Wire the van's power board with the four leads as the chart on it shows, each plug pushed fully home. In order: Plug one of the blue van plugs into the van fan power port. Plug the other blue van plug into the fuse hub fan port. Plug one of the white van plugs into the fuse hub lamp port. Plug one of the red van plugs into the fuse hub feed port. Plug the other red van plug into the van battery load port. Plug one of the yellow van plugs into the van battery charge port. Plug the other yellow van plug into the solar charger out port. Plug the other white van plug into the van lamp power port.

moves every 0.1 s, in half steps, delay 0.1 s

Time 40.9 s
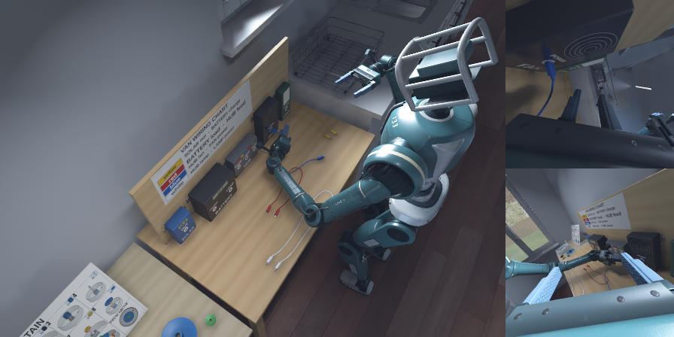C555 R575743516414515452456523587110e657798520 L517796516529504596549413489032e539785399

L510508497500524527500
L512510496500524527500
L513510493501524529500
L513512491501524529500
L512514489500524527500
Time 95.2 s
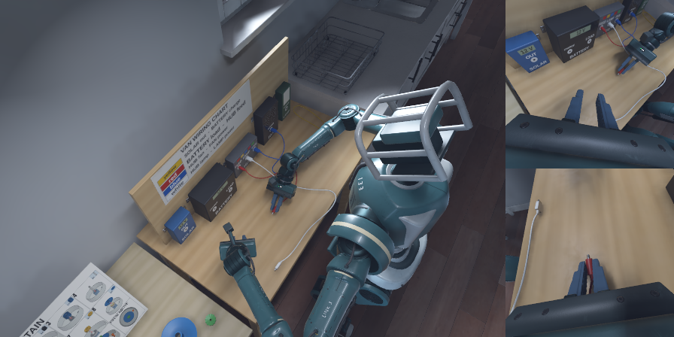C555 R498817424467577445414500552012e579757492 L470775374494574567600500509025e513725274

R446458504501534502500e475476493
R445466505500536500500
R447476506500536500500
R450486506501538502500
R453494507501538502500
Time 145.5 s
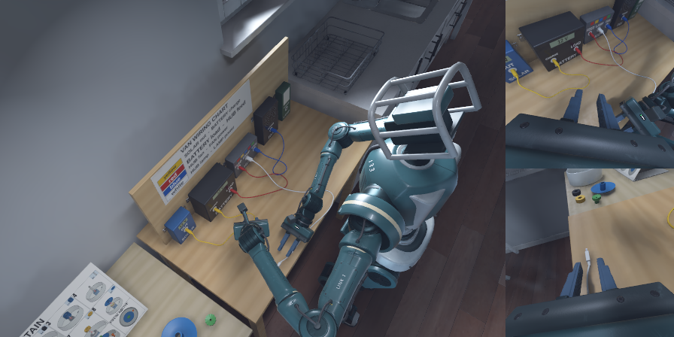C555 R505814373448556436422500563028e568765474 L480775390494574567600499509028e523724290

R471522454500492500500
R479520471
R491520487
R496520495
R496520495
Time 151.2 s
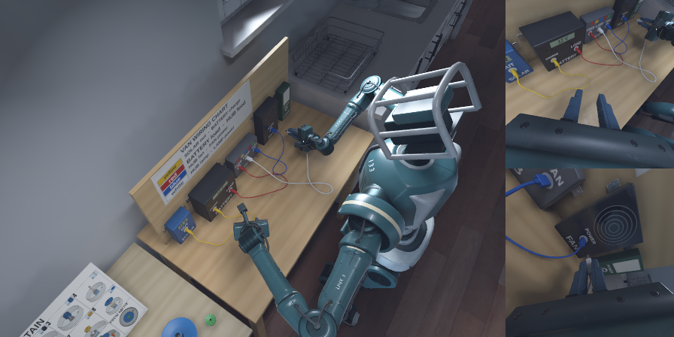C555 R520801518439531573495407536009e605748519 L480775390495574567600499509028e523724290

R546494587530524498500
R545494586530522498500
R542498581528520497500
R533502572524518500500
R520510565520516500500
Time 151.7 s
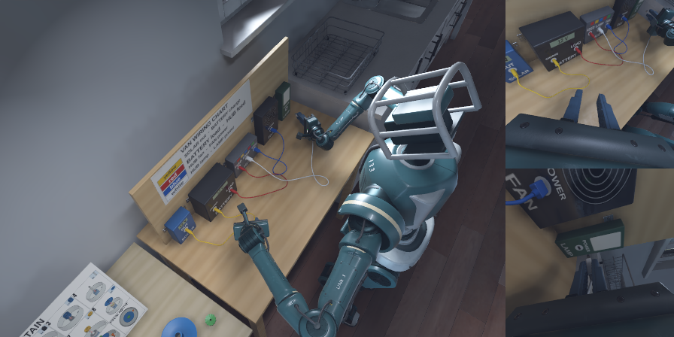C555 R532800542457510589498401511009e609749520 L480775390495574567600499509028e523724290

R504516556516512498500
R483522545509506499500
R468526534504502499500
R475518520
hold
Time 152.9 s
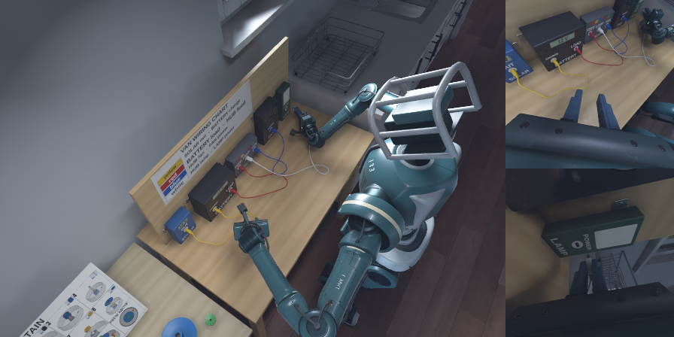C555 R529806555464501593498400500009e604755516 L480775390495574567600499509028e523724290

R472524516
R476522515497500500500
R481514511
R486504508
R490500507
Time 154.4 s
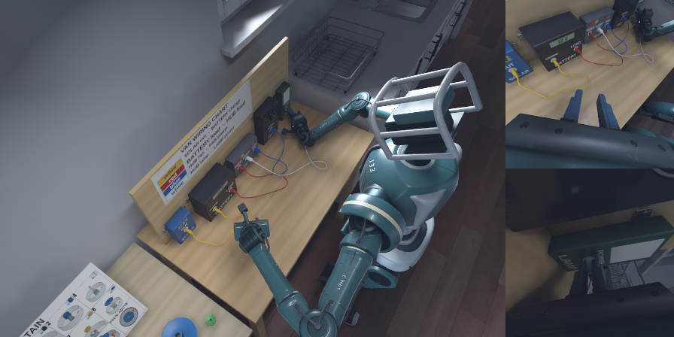C555 R521811561465503594498400502009e596760509 L480775389494574567600499509028e523724290

hold
hold
R496498501
R492498503501498502516
hold
hold
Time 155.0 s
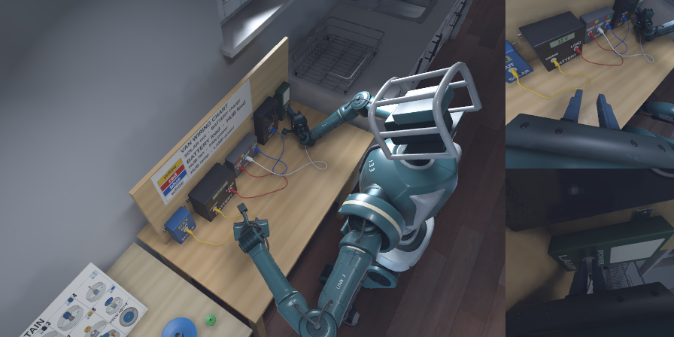C555 R520811561464502593499400502014e596760510 L480775389494574567600499509028e523724290

R498500501
hold
hold
R503496480
R508488460
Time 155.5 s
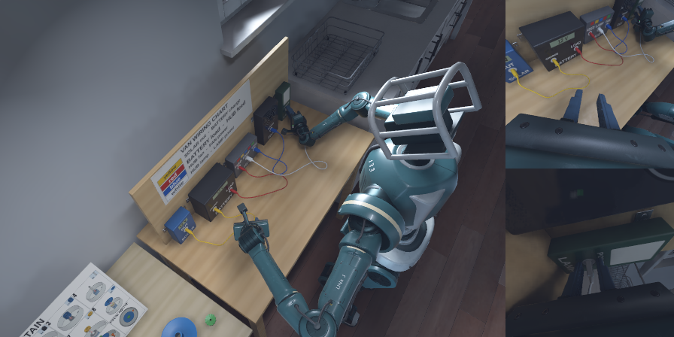C555 R520811561464502593499400502025e596760509 L480775390495574567600499509028e523724290

R515478452497500500500e511478519
R524468458494500502500
R532464462488500504500
R536464468483502507500
R537470476477502509500
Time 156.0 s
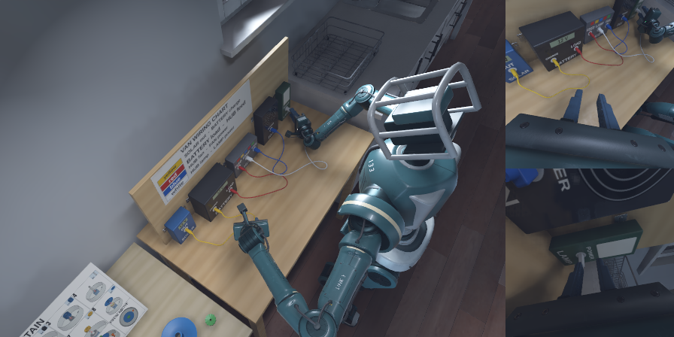C555 R524804550463506593500400507025e601754515 L480775390495574567600499509028e523724290

R536478481471502511500
R532480486468502511500
R531482488467502512500
R529484489467500512500
R528482487468500514500
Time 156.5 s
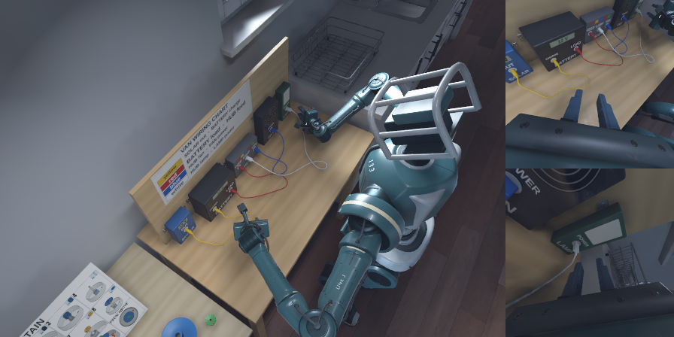C555 R533798544462527589510406533025e614747522 L480775390495574567600499509028e523724290

R529480486468502514500
R531482485467502512500
R530480483467500512500
R531480482467500512500
R531480482467502512500
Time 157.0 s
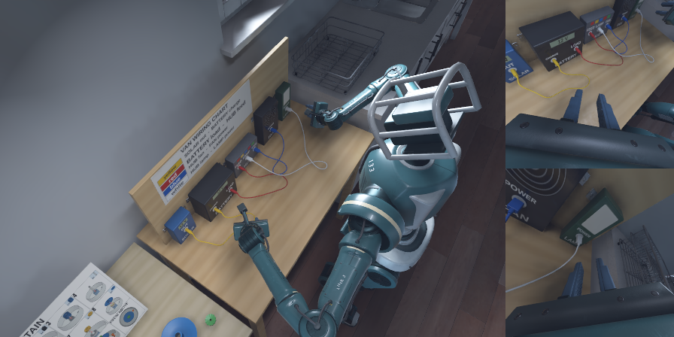C555 R542792540458548577520422559025e630740525 L480775390495574567600499509028e523724290

R531480482467502512500
R531480482467500512500
R531480482467500512500
R532478479467502512500
R530476480468502514500
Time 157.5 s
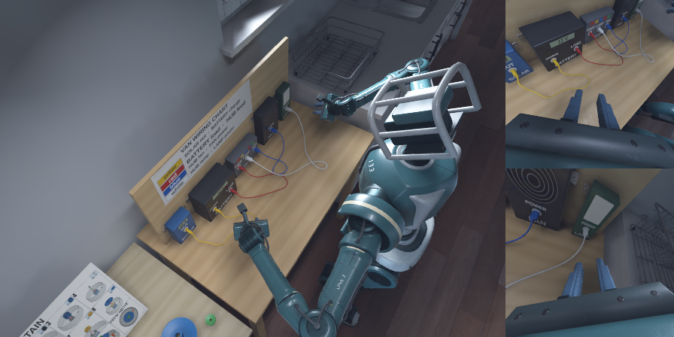C555 R550787535451564559528447580025e647734524 L480775390495574567600499509028e523724290

R530478480468500514500
R530478480467500512500
R530476480467500512500
R532476479467500512500
R531476478467500512500
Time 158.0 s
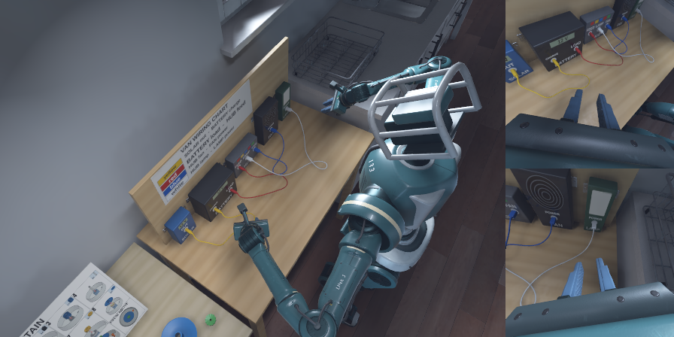C555 R559780530443573538533477592025e664729519 L480775390495574567600499509028e523724290

R527478480468500511500
R516486488480500507500
hold
R500500500
hold
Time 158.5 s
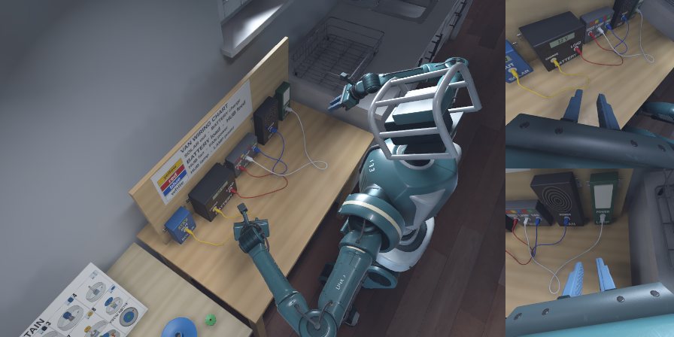C555 R564775526437575523533499594025e674726513 L480775390495574567600499509028e523724290

hold
hold
hold
hold
hold
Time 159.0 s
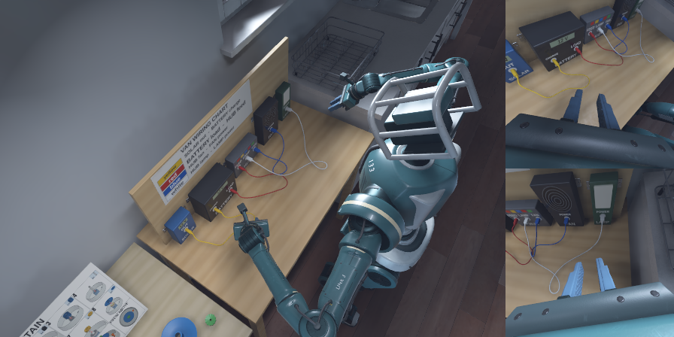C555 R564775526438575523533499594025e674726513 L480775390495574567600499509028e523724290

hold
hold
hold
hold
hold
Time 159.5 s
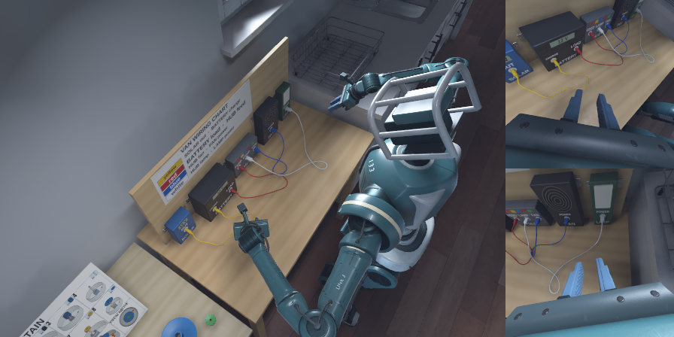C555 R564775526438575523533499594025e674726513 L480775390495574567600499509028e523724290

done
